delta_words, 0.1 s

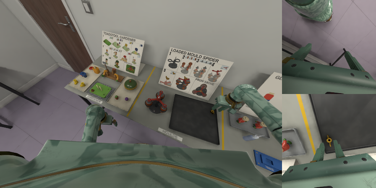R 522 599 271, 0 100 0, -96 0 30, 30. L -231 656 183, 0 100 0, -100 0 5, 110. Base. Camera 660, 0 83 55, 100 0 0

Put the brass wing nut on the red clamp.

R down 4 tipaway 0 B500500500
